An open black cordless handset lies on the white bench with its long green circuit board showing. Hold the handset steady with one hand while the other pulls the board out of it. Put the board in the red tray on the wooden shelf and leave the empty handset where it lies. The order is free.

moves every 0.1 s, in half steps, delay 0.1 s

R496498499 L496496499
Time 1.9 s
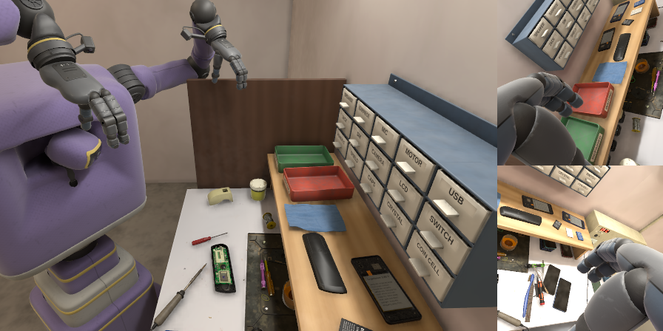C530 R435549365499600500581501441082t517489604i526592607m507592607e372515317 L485552463500600500419501558083t517511604i526408607m507408607e451556532

R496492499 L496490499
R494476501e504494501 L494476501e504484498
R494458501e503482502 L494460501e504468498
R494450501e502474504 L496448499e501456498
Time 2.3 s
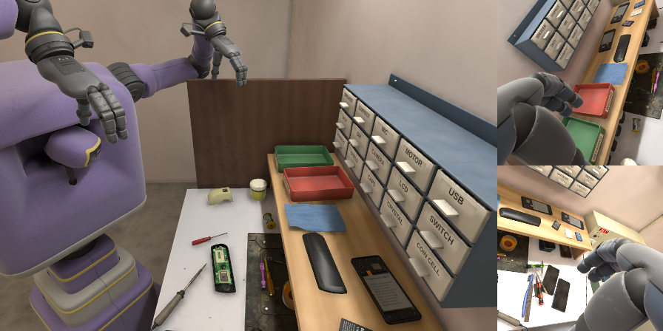C530 R435546365499600500581501441082t517489604i526592607m507592607e373515317 L485548463500600500419500558083t517511604i526408607m507408607e451555532

R496454499e499472504 L496452499e500456500
R498462499e499474504 L498460499e497460501
R498468499e501478503 L499468497e497466501
R499474497e500480500 L499474497e497470501
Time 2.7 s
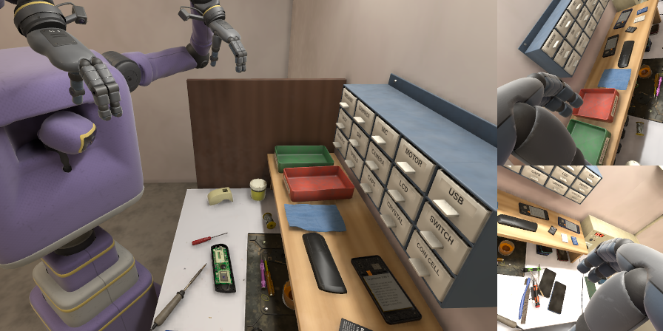C530 R435537365499600500581501441082t517489604i526592607m507592607e372508318 L485539463500600500419500558083t517511604i526408607m507408607e451545532

Re502486497 L497484498e499482502
hold
hold
L498500499
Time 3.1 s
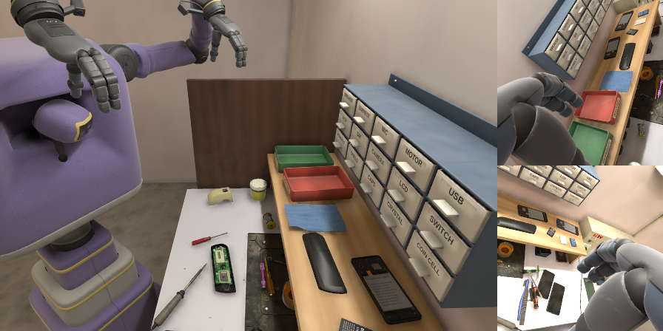C530 R435535365499600500581501441082t517489604i526592607m507592607e372505318 L485537463500600500419500558083t517511604i526408607m507408607e451541532

hold
hold
R497496501
R504498501502500497500
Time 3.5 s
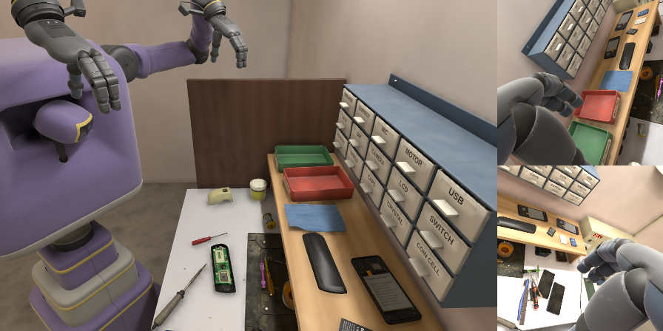C530 R435534365499600500581501441082t517489604i526592607m507592607e372505318 L485537463500600500419500558083t517511604i526408607m507408607e451541532

R513502502505500496500
R521506502506502494500e504506501
R529510503508502491500e503504502
R537510505512502489500e508508503
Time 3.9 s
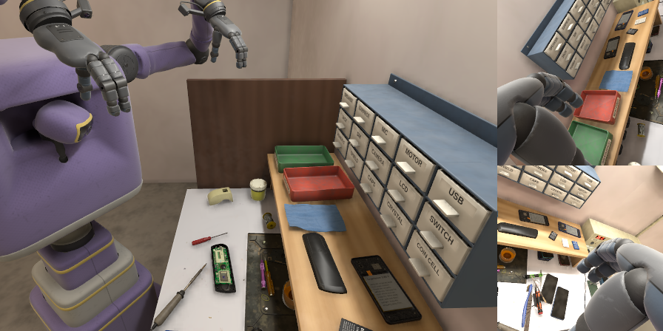C530 R440536365503600504580500440082t517489604i526592607m507592607e373506318 L485537463500600500419500558083t517511604i526408607m507408607e451541532

R543512504513502487500e509510501
R549514501514502486500e509510501
R558516500514500483500e509512501
R563518499515500481500e512514503
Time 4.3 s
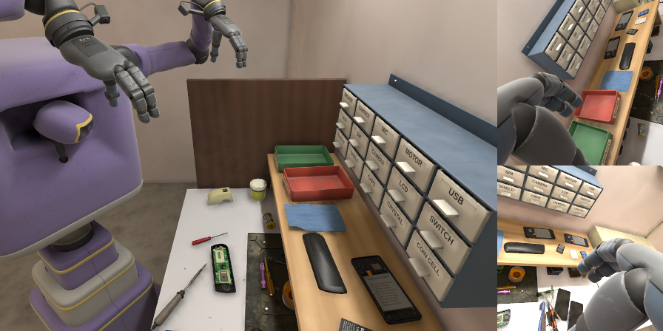C530 R451539367513598514579499439082t517489604i526592607m507592607e375508319 L485537463500600500419500558083t517511604i526408607m507408607e451541532

R564520497516502479500e512518501
R568522495517500478500e515520503
R569522493518498476500e512516503
R569522490517498475500e514518504
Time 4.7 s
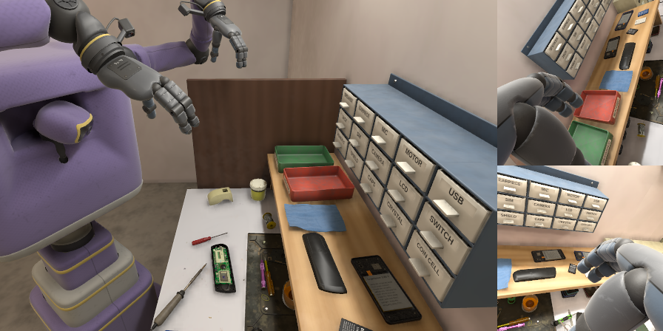C530 R467544366527593526579494439082t517489604i526592607m507592607e378511320 L485537463500600500419500558083t517511604i526408607m507408607e451541532

R567522489515496474500e517520507
R564524487514494476500e517522507
R559524486512490474500e516522505
R555526486511488476500e516524505
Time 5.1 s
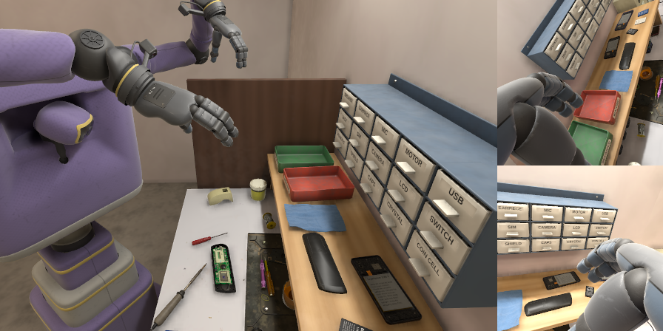C530 R483550364542583537579486441082t517489604i526592607m507592607e381515321 L485537463500600500419500558083t517511604i526408607m507408607e451541532

R547528488510486478500e517526507
R538530489507484478500e516522508
R531532489508480481500e513524506
R522532493507478483500e513524506
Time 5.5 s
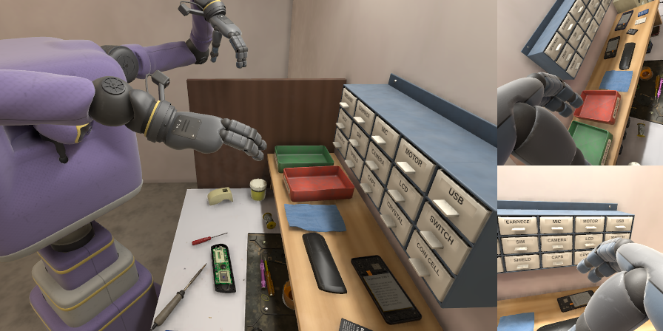C530 R494557362550572548583477449082t517489604i526592607m507592607e384520322 L485537463500600500419500558083t517511604i526408607m507408607e451541532

R513536494504476486500e514526507
R505536496502474489500e510522507
R498538496502474494500
R488540499502472497500
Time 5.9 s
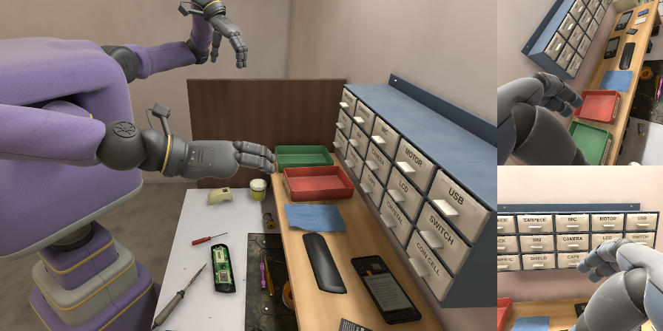C530 R497566361546566559589470465082t517489604i526592607m507592607e386525323 L485537463500600500419500558083t517511604i526408607m507408607e451541532

R483540501501472498500
R478540497499472502500e512522508
R474540500498472503500
R469538499498474506500
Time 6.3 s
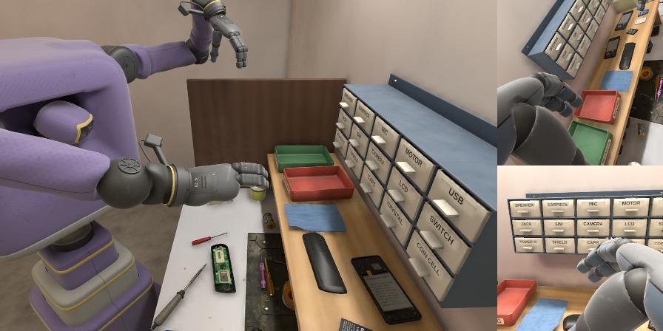C530 R493575361532566568594471484082t517489604i526592607m507592607e388529324 L485537463500600500419500558083t517511604i526408607m507408607e451541532

R468534498500476507500
R469532496499480509500
R472530496497482508500
R472524496497482508500
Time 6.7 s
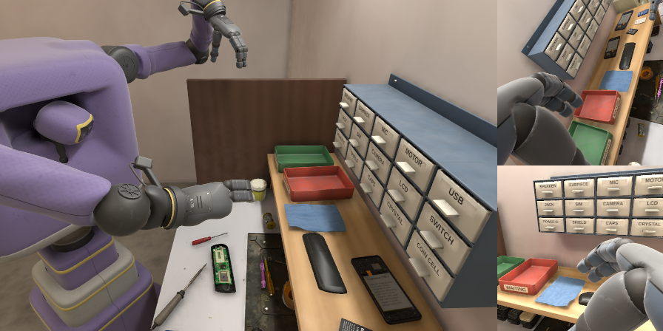C530 R487584360516568572597476501082t517489604i526592607m507592607e390532325 L485537463500600500419500558083t517511604i526408607m507408607e451541532

R474520495497484508500
R478514497500488507500
R482510498499492504500
R488506497499496502500
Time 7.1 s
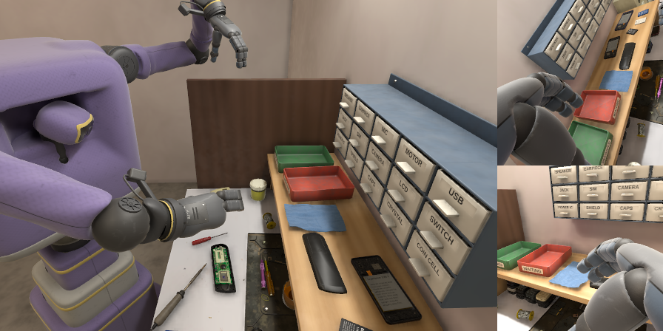C530 R482588360504569572598482512082t517489604i526592607m507592607e391534326 L485537463500600500419500558083t517511604i526408607m507408607e451541532

R489502498499498502500
hold
hold
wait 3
R496494499
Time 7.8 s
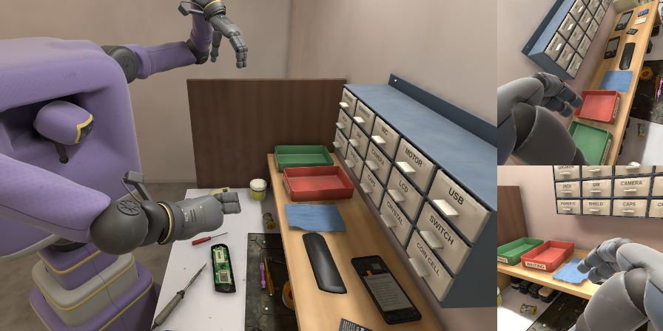C530 R480589359502570572598483514082t517489604i526592607m507592607e390534326 L485537463500600500419500558083t517511604i526408607m507408607e451541532

R493494500
hold
hold
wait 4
L496498499500502500500
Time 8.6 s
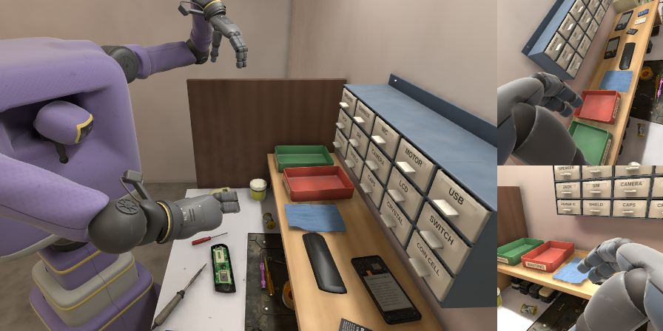C530 R480589359502570572598483514082t517489604i526592607m507592607e390533326 L485537463500600500419500558083t517511604i526408607m507408607e451541532

L497500498499502502500
L497500498497502501500
L495502497497502501500
L495502497499502502500
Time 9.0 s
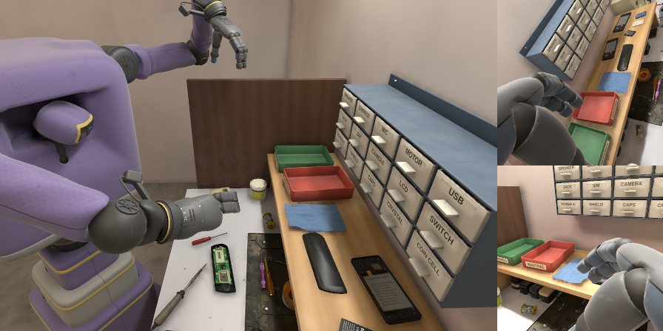C530 R480589359502570572598483514082t517489604i526592607m507592607e390533326 L485537462500600498420501559083t517511604i526408607m507408607e451542532

Re503506502 L495502497499504502500e506508494
L496502495499504502500e509514494
L496502492496504502500e507510493
L495504489498506503500e506506494
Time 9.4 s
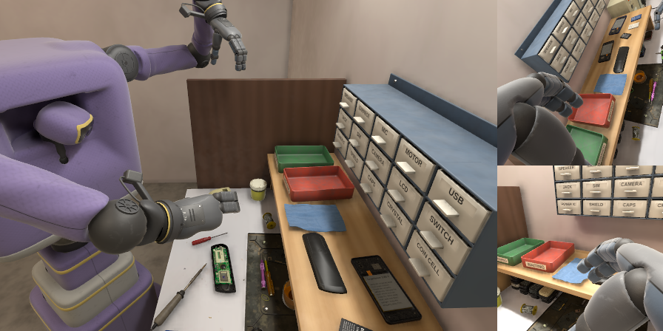C530 R480589359502570572598483514082t517489604i526592607m507592607e390533326 L485539461498600497421500562083t517511604i526408607m507408607e452545531

L492502490499508502500e506506494
L493504488496508502500e509512489
L494504484496508502500e510510488
L492502483499508502500e513508487
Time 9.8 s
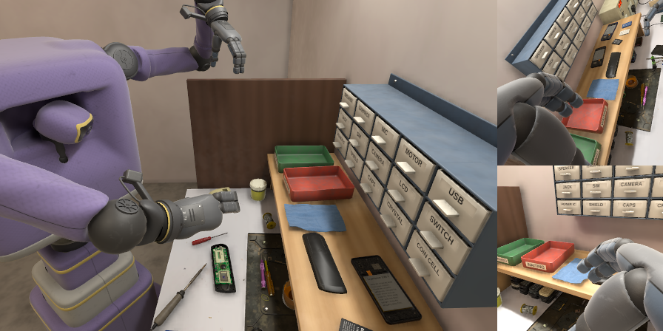C530 R480589359502570572598483514082t517489604i526592607m507592607e390533326 L484540459495600495425500566083t517511604i526408607m507408607e454547529

L492502480499510502500e515506484
L491502477497512501500e514510486
L489498476497514501500e517508482
L487498472500514500500e520502477
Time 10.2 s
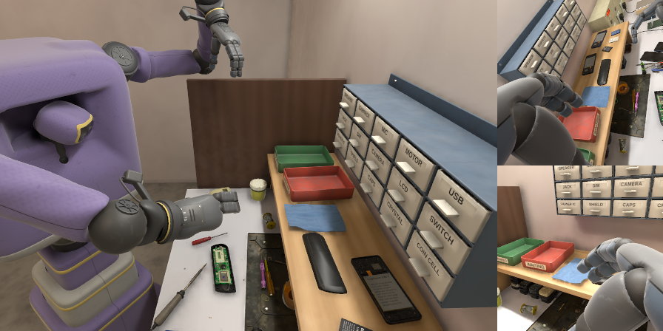C530 R480589359502570572598483514082t517489604i526592607m507592607e390533326 L483541454494600494430500572083t517511604i526408607m507408607e457549526

L487496472501514498500e520500477
L487496470501516498500e521500476
L485494468501516498500e523500472
L484492466502516497500e523496472
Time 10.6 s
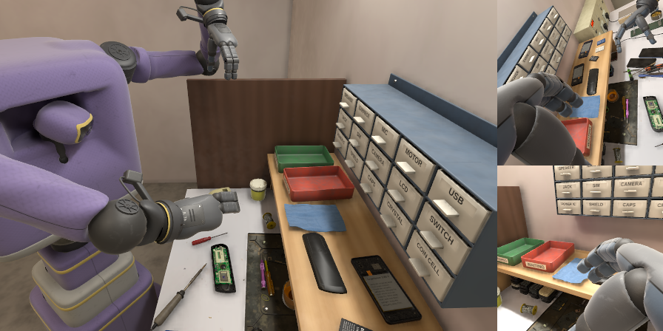C530 R480589359502570572598483514082t517489604i526592607m507592607e390533326 L481541448494600496439500579083t517511604i526408607m507408607e461549521

L482490466503516495500e523488469
L482488466503516495500e522488471
L480488468504516493500e521484468
L480486468507516493500e520476470
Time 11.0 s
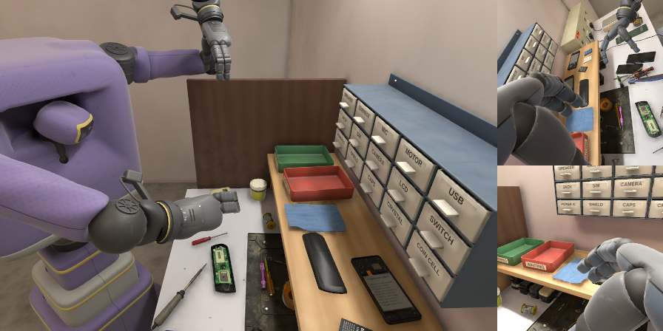C530 R480589359502570572598483514082t517489604i526592607m507592607e390533326 L478539440497600499450499586083t517511604i526408607m507408607e466547515

L478486468508516491500e519476472
L479486470508516491500e517474471
L478484471509516489500e515468469
L479484474509514489500e511464476
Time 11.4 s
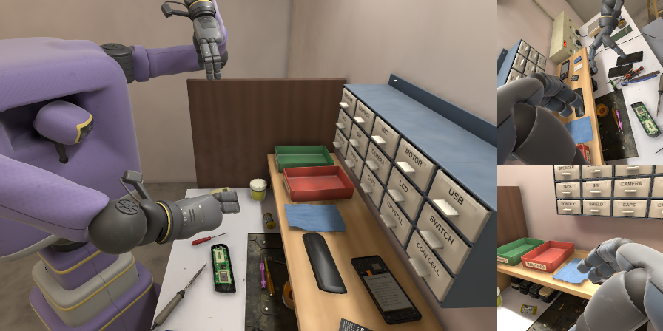C530 R480589359502570572598483514082t517489604i526592607m507592607e390533326 L474537433504600506460496592083t517511604i526408607m507408607e470541509

L479484477512512489500e511464476
Re501504503 L480484480512510489500e507460476
L481484482510510488500e503460478
L483484486512510486500e500460486
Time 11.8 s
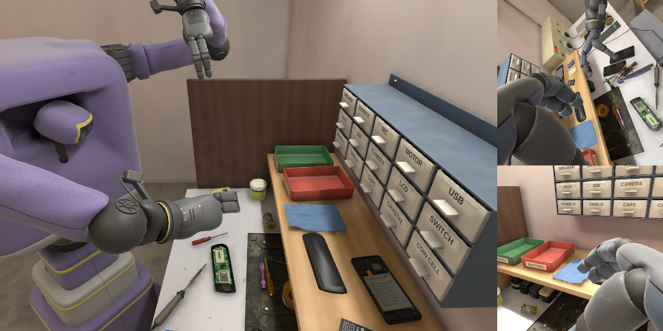C530 R480589359502570572598483514082t517489604i526592607m507592607e390533326 L471533429513598514468491594083t517511604i526408607m507408607e472533503

L484486487513508487500e498458484
L485486490513506487500e497458483
L487486491512504486500e494460487
L489484495512502486500e493462488
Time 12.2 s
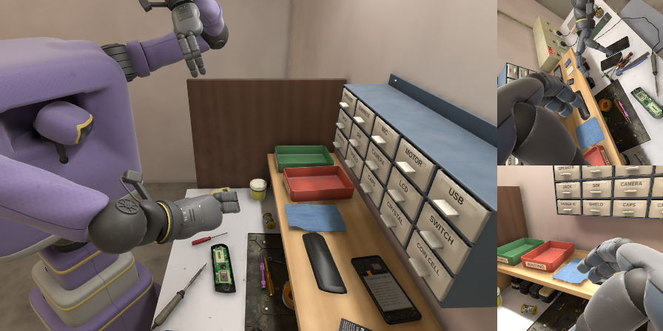C530 R480589359502570572598483514082t517489604i526592607m507592607e390533326 L468531426524594522473485595083t517511604i526408607m507408607e471523500

L489486498512502489500e492464490
L491486499512502489500e490464493
L493486500510502488500e489466495
L494488501509500489500e489470495
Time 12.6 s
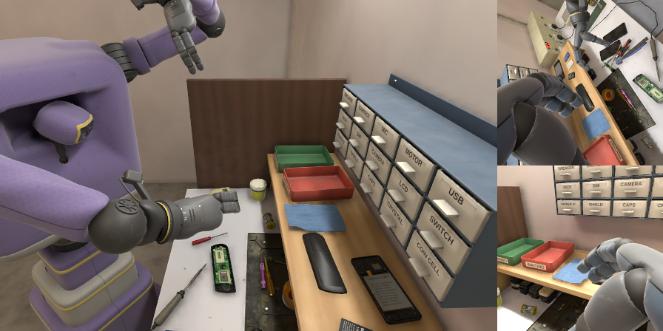C530 R480589359502570572598483514082t517489604i526592607m507592607e390533326 L467528426533589530472479594083t517511604i526408607m507408607e469515498

L494488501508498491500e489472495
L495488504508498491500e488474497
L495488504507498493500e488476499
L497488505506498492500e488478499
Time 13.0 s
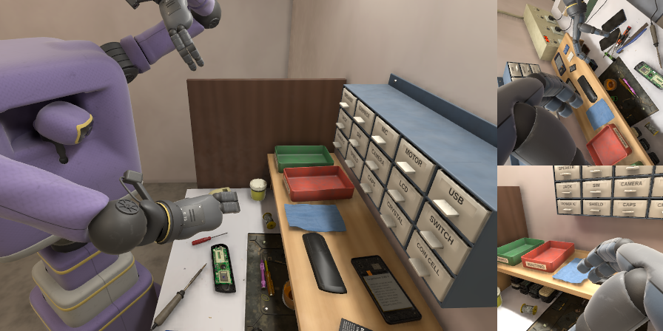C530 R480589359502570572598483514082t517489604i526592607m507592607e390533326 L467526427539585536470474592083t517511604i526408607m507408607e466508498

L498490503504498493500e491482499
L496492502505500496500e494488498
L496492502505500496500e495490497
Le496492499
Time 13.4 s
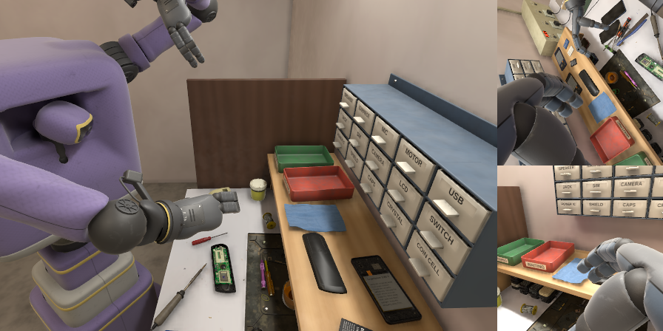C530 R480589359502570572598483514082t517489604i526592607m507592607e390533326 L467524428542582540468472591083t517511604i526408607m507408607e464504498

L496494502502498497500
hold
hold
hold
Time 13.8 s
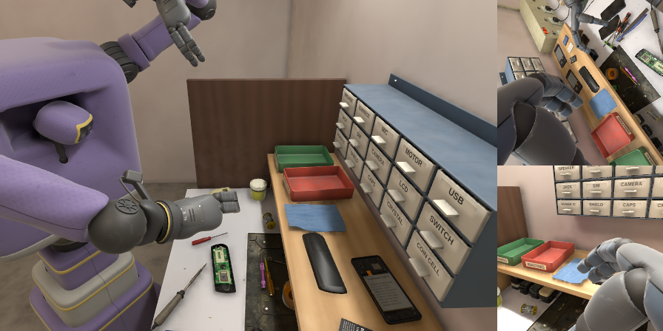C530 R480589359502570572598483514082t517489604i526592607m507592607e390533326 L467524428543580541467471590083t517511604i526408607m507408607e463502498

hold
hold
L494496498
hold
L496496499
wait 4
L498500496500502500500
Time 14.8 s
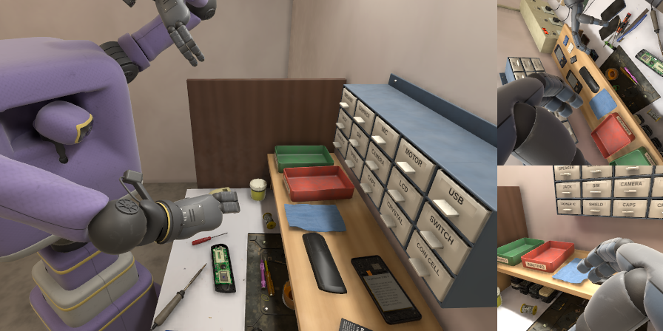C530 R480589359502570572598483514082t517489604i526592607m507592607e390533326 L467523428543580541467471590083t517511604i526408607m507408607e463502498

L498502492499504502500
L499504487499506502500
L498506484499506502500e514514486
L500510481499508502500e518518481
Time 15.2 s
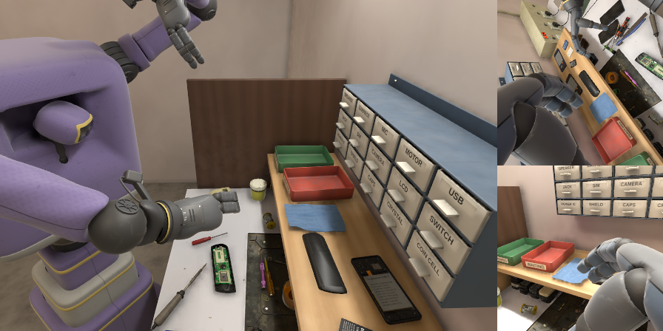C530 R480589359502570572598483514082t517489604i526592607m507592607e390533326 L467525426543581539470472591083t517511604i526408607m507408607e463503497

L501514477498508503500e518518481
L502514472498510503500e519520479
L503518471498512503500e520524477
L502520468497512505500e521528476
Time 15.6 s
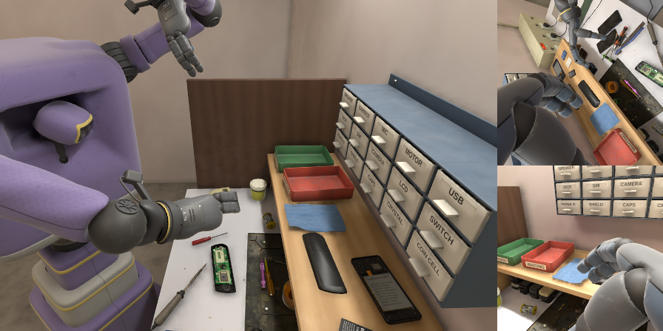C530 R480589359502570572598483514082t517489604i526592607m507592607e390533326 L468528420544583535477472593083t517511604i526408607m507408607e467507493

L500522467496512507500e522532478
L502526465496514507500e524540475
L503528463494514508500e523542469
L501530462493514510500e522546474
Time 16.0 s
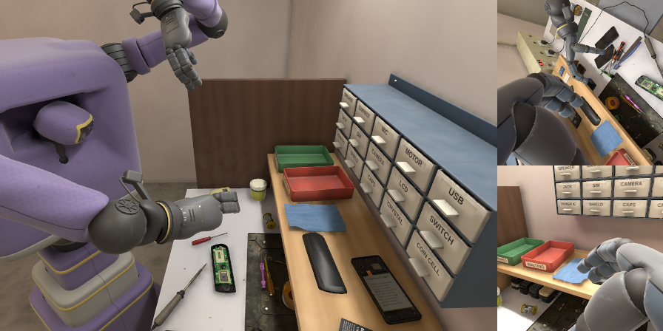C530 R480589359502570572598483514082t517489604i526592607m507592607e390533326 L470534412543586528488474596083t517511604i526408607m507408607e472514488

L501532462492514509500e519548474
L502534461492514509500e519554472
L501536462491512511500e518560476
L503538463490512512500e514564478
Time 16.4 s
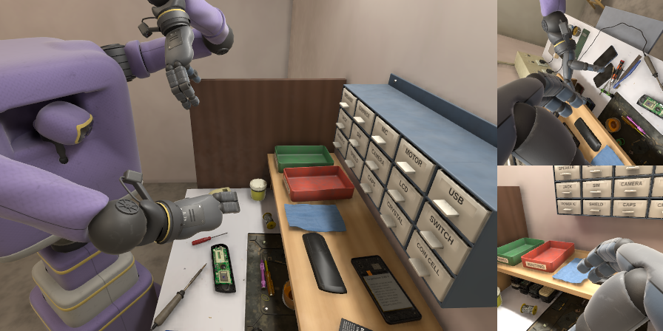C530 R480589359502570572598483514082t517489604i526592607m507592607e390533326 L471542404539590519500480598083t517511604i526408607m507408607e476524482

R497496501 L503540466488510511500e511566483
L504542469488508511500e508570481
L503542471488508511500e504570483
L504544472490506512500e501570488
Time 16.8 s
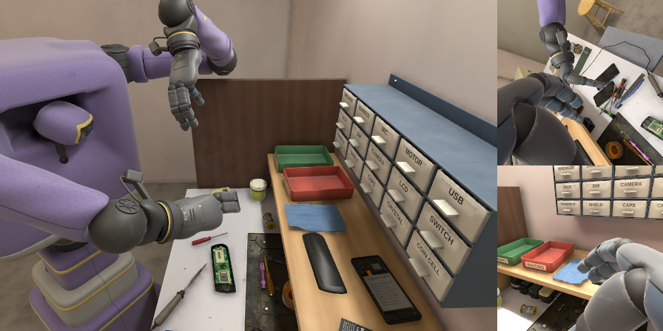C530 R480589359502570572598483514082t517489604i526592607m507592607e390533326 L472552396531595508509489599083t517511604i526408607m507408607e479538478

R496496502 L497496501498500499500
hold
hold
hold
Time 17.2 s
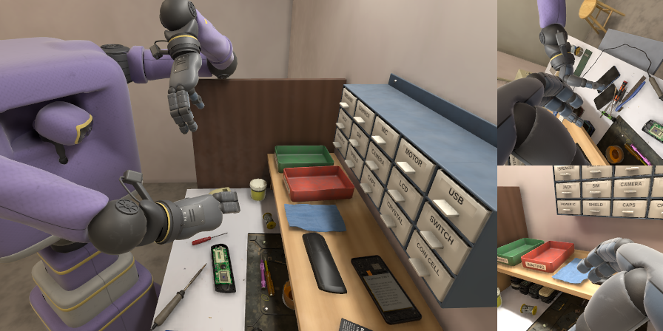C530 R480589359502570572598483514082t517489604i526592607m507592607e390533326 L472552395531595508509489599083t517511604i526408607m507408607e479540478

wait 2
Le499488504
Le497468512
Le495460518
Le495464516
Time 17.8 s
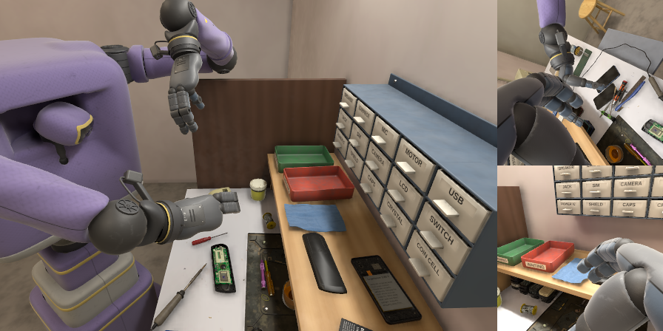C530 R480588359502570572598483514082t517489604i526592607m507592607e390533326 L472552396531595508509489599083t517511604i526408607m507408607e478537480

L497498501502500501500e495468511
Le496472509
hold
hold
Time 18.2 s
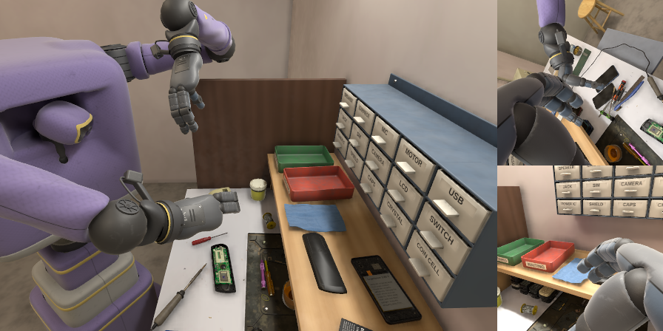C530 R480589359502570572598483514082t517489604i526592607m507592607e390533326 L472552396531595508509488599083t517511604i526408607m507408607e477530483

hold
L492488468494496501500
L490480436491494503500
L488474413489492505500e501484426
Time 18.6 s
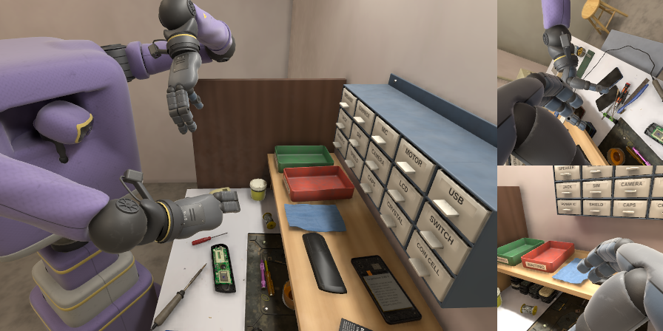C530 R480588359502570572598483514082t517489604i526592607m507592607e390533326 L471551391530595506507491599083t517511604i526408607m507408607e477529481

L490472402487488508500e497484417
L497478402482484510500e496496426
L506490408476482511500e495508439
L516502422475480512500e498520453
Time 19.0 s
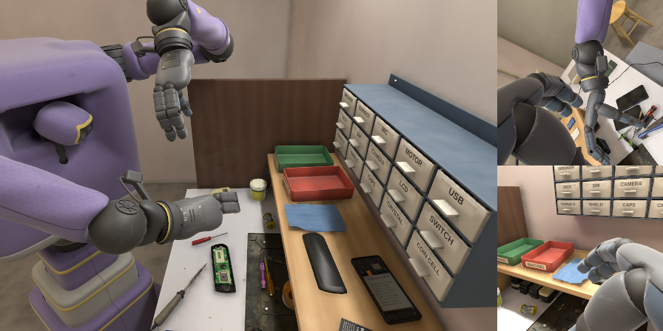C530 R480589359502570572598483514082t517489604i526592607m507592607e390533326 L471547370523597498497503600083t517511604i526408607m507408607e477526464

L522510433474480514500e499526468
L525514440472478513500
L523514443472478513500
L521516449475482512500
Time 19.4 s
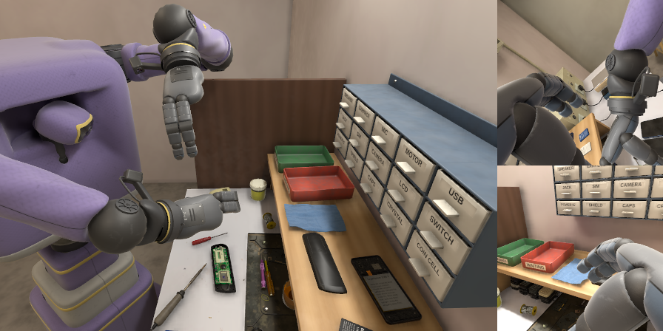C530 R480588359502570572598483514082t517489604i526592607m507592607e390533326 L476549354514597482480521596083t517511604i526408607m507408607e476531456

L520512456479484510500
L512506474487490506500
hold
hold
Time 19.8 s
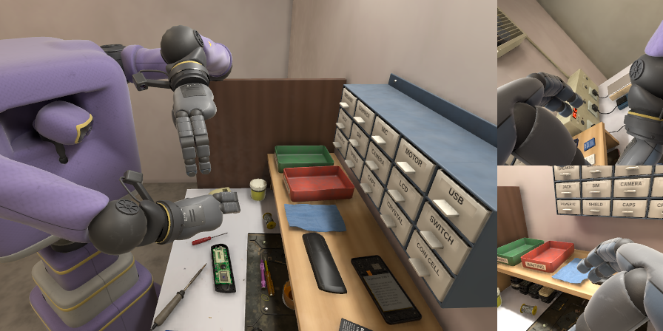C530 R480589359502570572598483514082t517489604i526592607m507592607e390533326 L480552346510595471469531590083t517511604i526408607m507408607e476537452

L496496502500500500500
hold
Le499522487
Le496550481
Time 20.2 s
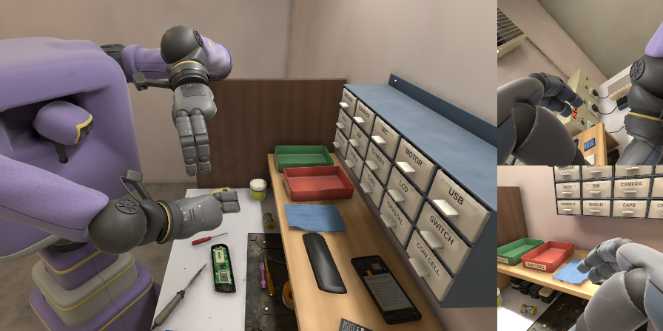C530 R480589359502570572598483514082t517489604i526592607m507592607e390533326 L480552346510595470469531590083t517511604i526408607m507408607e476537452

L497498501e493558474
Le489558473
Le485558471
L496496499e482554469
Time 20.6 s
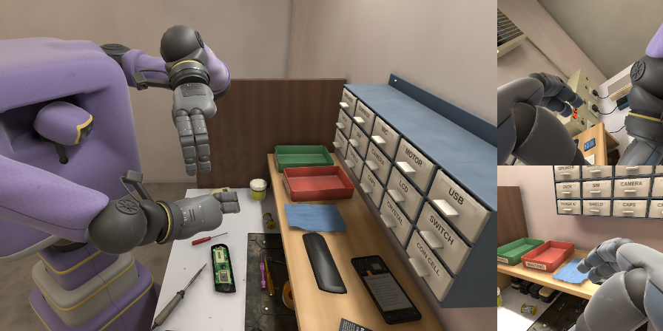C530 R480589359502570572598483514082t517489604i526592607m507592607e390533326 L480552346510595471469531590083t517511604i526408607m507408607e475548448

Le477554466
Le474552463
L497496501498500499500e470548461
Le468546462
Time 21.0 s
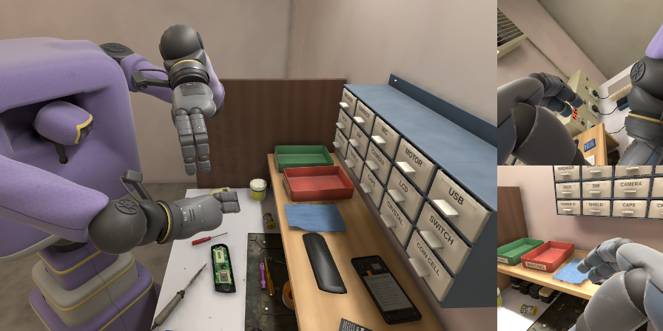C530 R480589359502570572598483514082t517489604i526592607m507592607e390533326 L479552346510595471469531590083t517511604i526408607m507408607e470560441

Le464540460
L497496501e459536456
Le458530455
Le455528456
